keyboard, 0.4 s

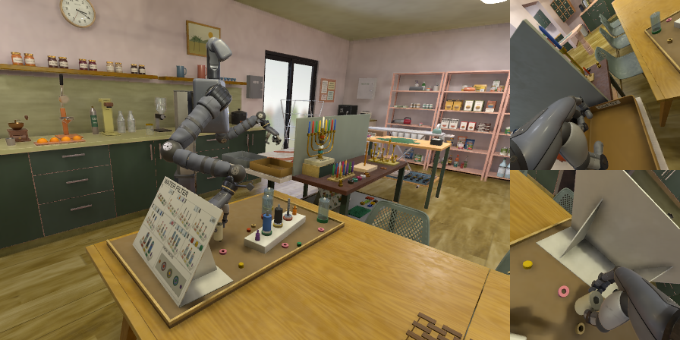R -128 502 966, 0 100 0, -72 0 -70, 29, tips 15 24 124, 24 66 125, 7 68 125, -10 40 62, -21 40 56. L 136 343 1908, 0 100 0, -92 0 38, 28, tips 16 -17 107, 16 -77 108, 6 -44 74, -10 -41 66, -21 -39 59. Base. Camera 1361, 1 27 96, 100 -3 0

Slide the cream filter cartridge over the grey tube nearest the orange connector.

R> d43 r31 w28 q14 x15 index 0 1 0 ring 0 1 -3 little -1 0 -2 L> x1
